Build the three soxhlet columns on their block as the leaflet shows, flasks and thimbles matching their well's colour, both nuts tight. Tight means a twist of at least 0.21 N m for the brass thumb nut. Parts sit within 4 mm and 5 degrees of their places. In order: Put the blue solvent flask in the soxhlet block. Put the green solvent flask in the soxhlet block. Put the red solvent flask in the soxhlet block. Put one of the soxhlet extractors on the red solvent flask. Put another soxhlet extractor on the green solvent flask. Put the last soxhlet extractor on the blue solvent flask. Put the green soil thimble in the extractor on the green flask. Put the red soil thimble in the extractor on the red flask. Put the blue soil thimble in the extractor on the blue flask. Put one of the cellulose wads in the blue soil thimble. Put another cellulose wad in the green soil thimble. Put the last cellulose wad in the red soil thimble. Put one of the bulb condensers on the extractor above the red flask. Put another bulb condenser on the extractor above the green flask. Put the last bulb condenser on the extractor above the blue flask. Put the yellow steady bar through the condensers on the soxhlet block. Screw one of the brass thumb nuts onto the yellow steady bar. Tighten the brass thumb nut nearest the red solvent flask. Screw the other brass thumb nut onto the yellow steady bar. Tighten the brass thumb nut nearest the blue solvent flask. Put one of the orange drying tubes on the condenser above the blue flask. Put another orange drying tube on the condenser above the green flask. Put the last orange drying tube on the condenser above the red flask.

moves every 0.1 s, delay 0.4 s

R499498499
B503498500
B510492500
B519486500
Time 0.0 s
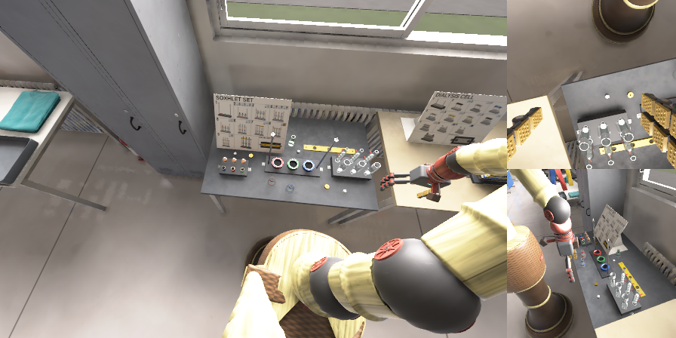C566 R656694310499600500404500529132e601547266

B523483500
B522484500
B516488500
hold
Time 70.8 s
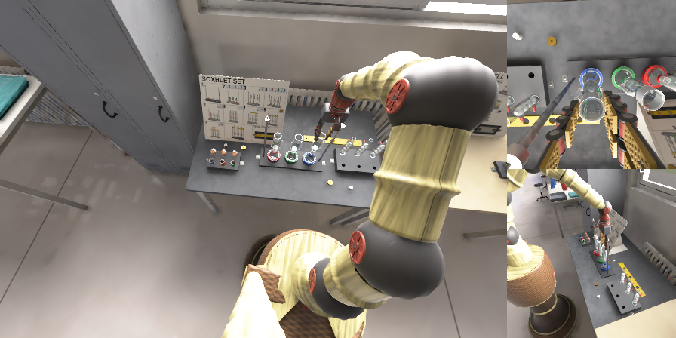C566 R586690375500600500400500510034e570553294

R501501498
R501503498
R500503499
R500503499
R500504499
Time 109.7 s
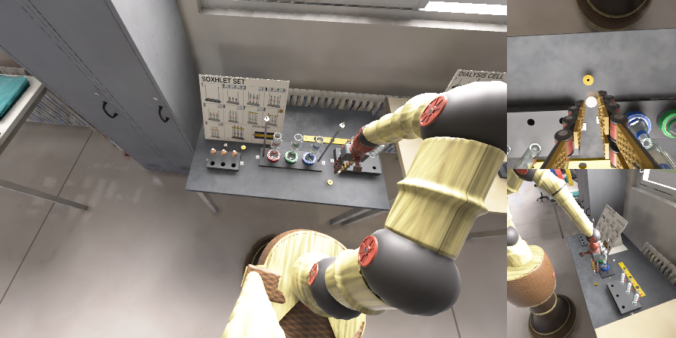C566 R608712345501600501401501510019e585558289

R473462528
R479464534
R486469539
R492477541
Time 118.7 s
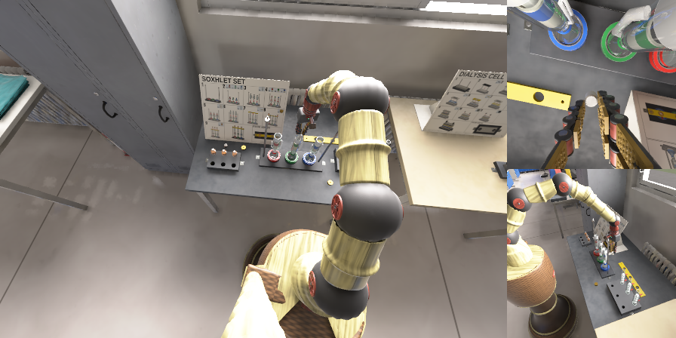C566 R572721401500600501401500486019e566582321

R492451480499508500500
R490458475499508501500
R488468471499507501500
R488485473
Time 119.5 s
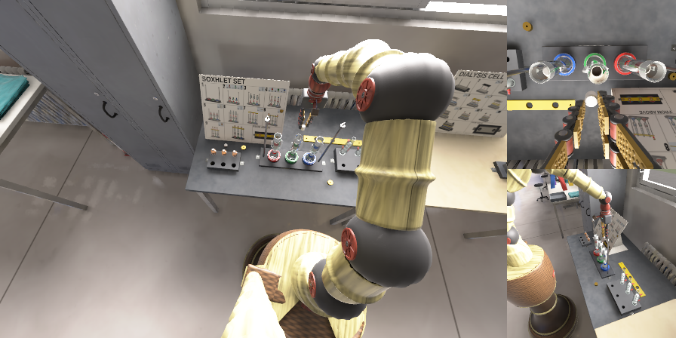C566 R564682386500600501400500508019e561554297

hold
hold
hold
hold
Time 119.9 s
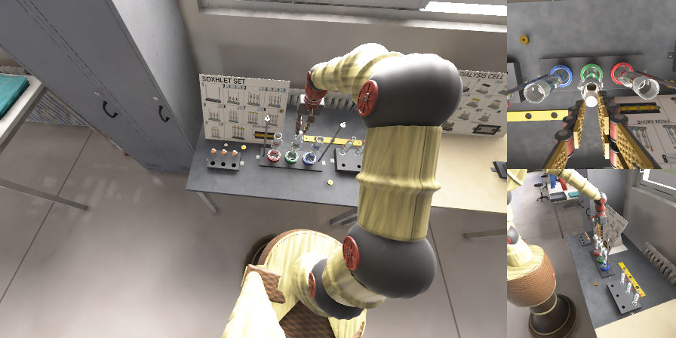C566 R562686380500600499400500510019e560553296

hold
R501499500
hold
hold
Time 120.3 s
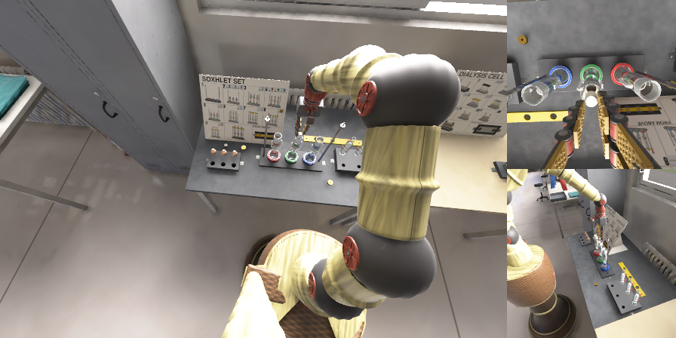C566 R561686380500600500400500510019e560553296

hold
R501505498
R501511498
R501512499
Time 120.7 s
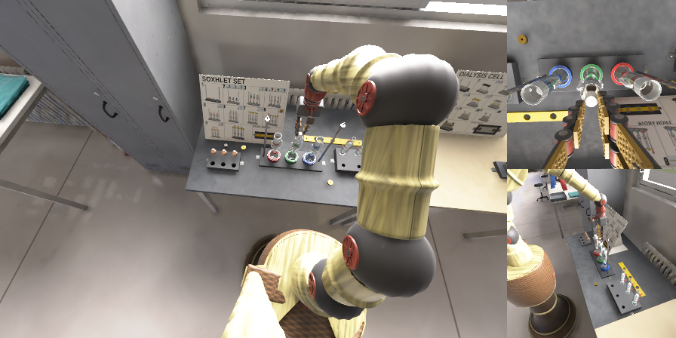C566 R562687380500600500400500510019e560553296

R501507499
R500503498
hold
hold
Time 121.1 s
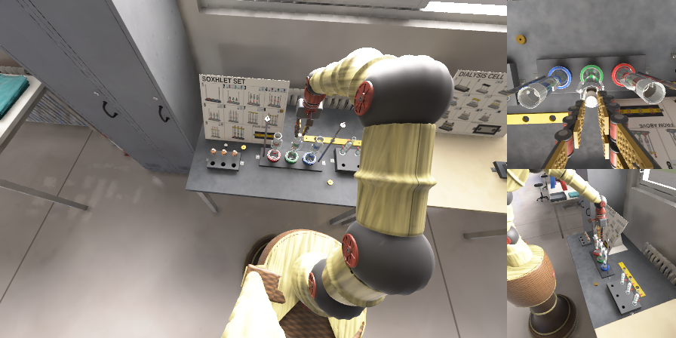C566 R562690380500600499400500510019e560555297

hold
R501499499500500500514
R501499499500500500511
hold
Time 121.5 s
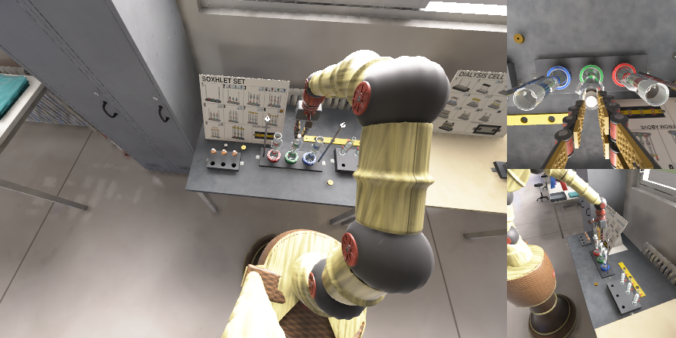C566 R562692380500600500400500510019e560556298

hold
hold
hold
hold
hold
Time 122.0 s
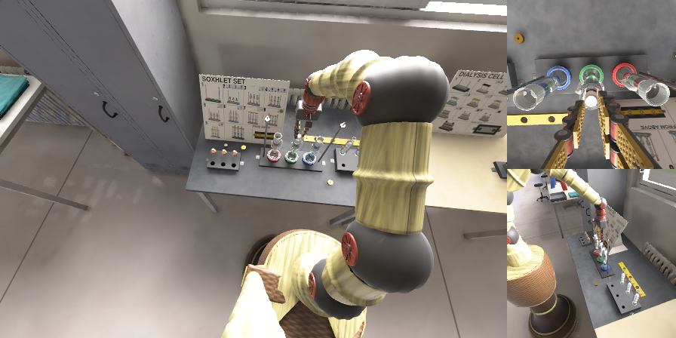C566 R562692380500600500400500510022e560556298

R501498499500500500522
hold
hold
hold
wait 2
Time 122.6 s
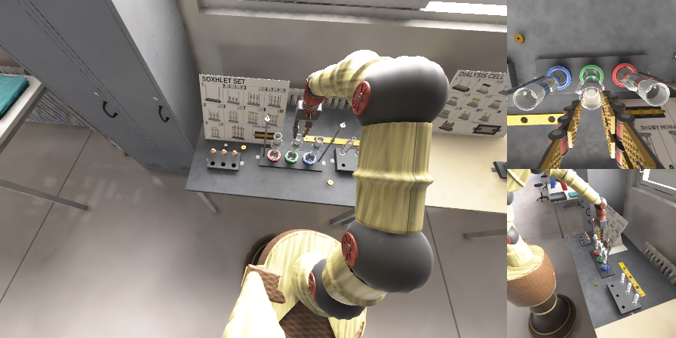C566 R562692380500600499400500510030e560556298

hold
hold
R500500496
R500504492
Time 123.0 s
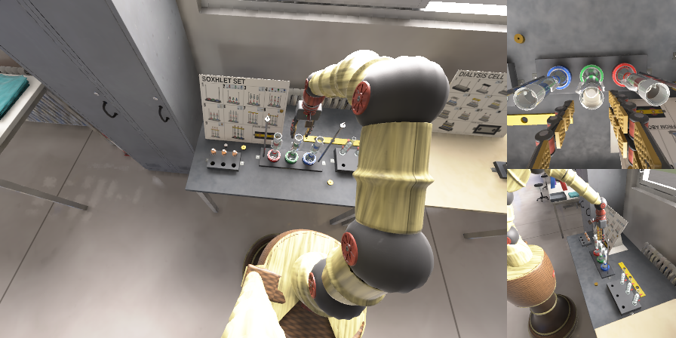C566 R562692380500600499400500510052e560556298

R500508491
R500511495
R501509499
R501505499
hold
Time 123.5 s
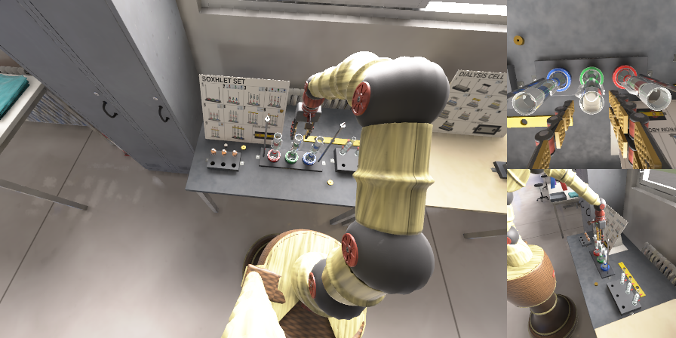C566 R561694378500600499400500510052e560556298

hold
R500497499501500501477
hold
R501498499500500500500
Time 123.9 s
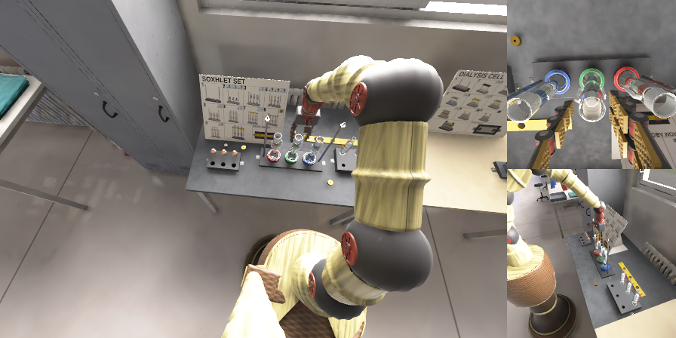C566 R561698377500600499400500510052e560557299

hold
hold
hold
hold
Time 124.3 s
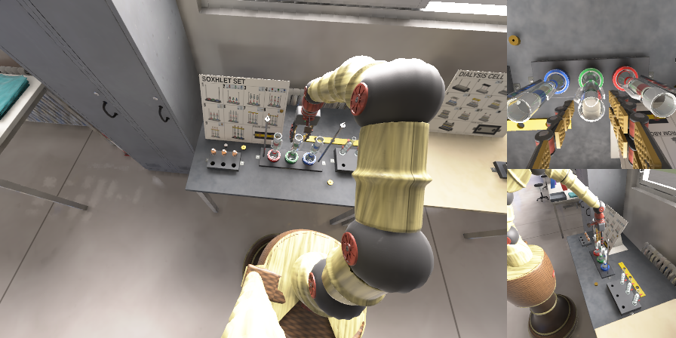C566 R561697378499600500400499510052e560557299

hold
hold
hold
hold
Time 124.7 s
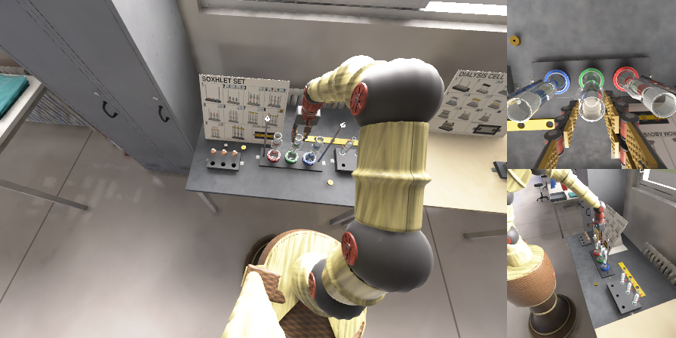C566 R561697378500600500400500510034e560557299

hold
hold
hold
R501498498
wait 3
R500498498
hold
R500498497499500500500
R501498497
R501498497499500500500
hold
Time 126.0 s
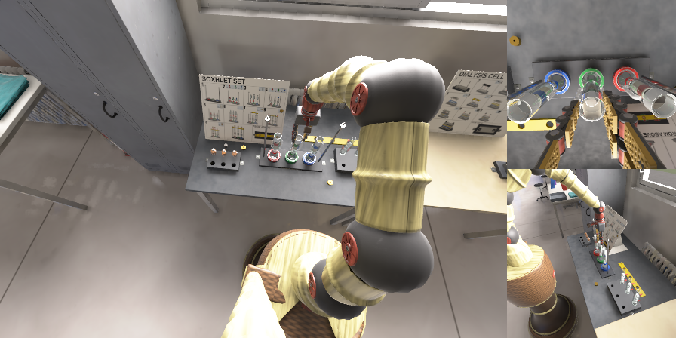C566 R561697377500600500400500510034e560557299

R501498498499500501500
hold
hold
hold
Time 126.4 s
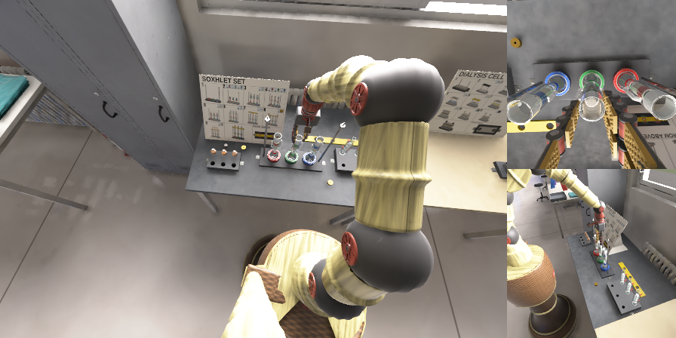C566 R561697377500600499400500510034e560557299

R500498498500500500515
R500498498500500500512
hold
hold
hold
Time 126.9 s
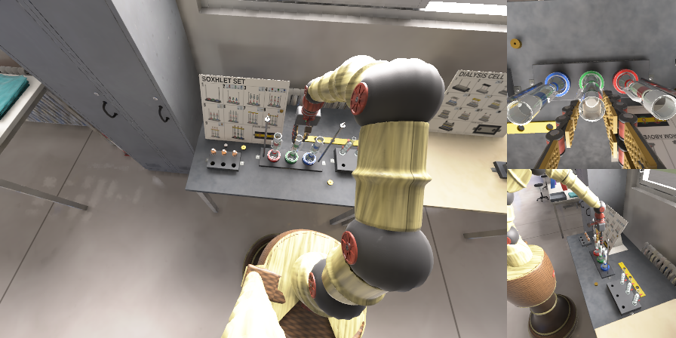C566 R561697377499600498400499510034e560557299

hold
hold
hold
R500486499
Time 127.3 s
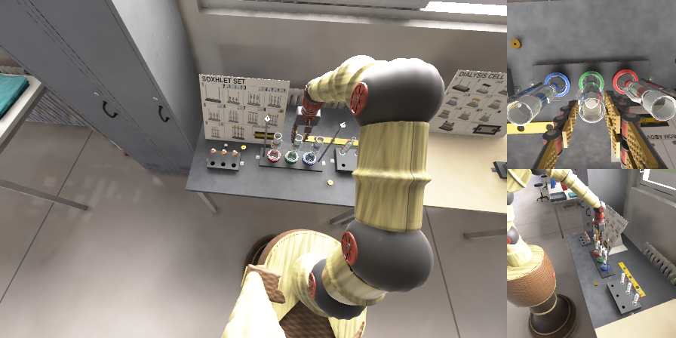C566 R561697376499600498400499510043e560557299

R499474501
R492470506
R483476512500500500504
R472487522
R464497528
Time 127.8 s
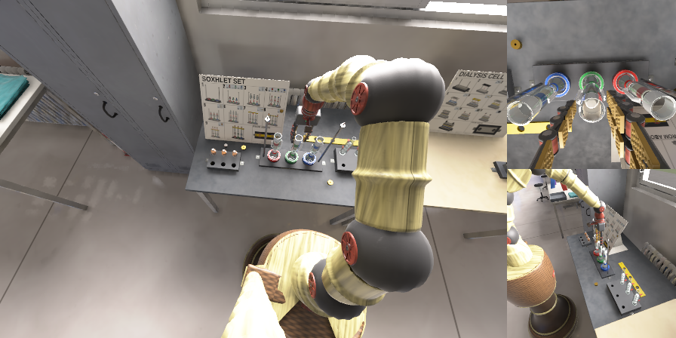C566 R561696376499600497400499510046e560556298

R459503529
R457503526501500500500
R456504522
R456507519
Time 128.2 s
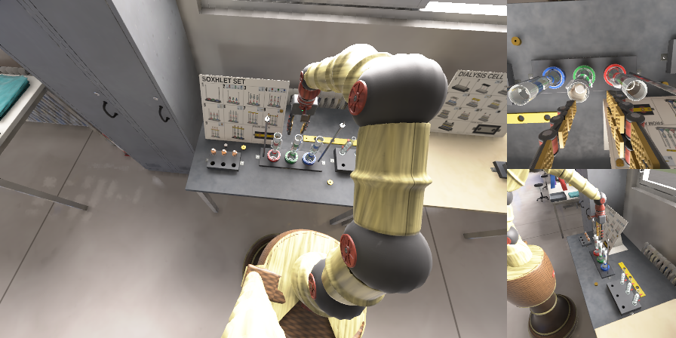C566 R554686383499600498400499510046e556555299

R455510518
R454513516
R454517513
R455520510
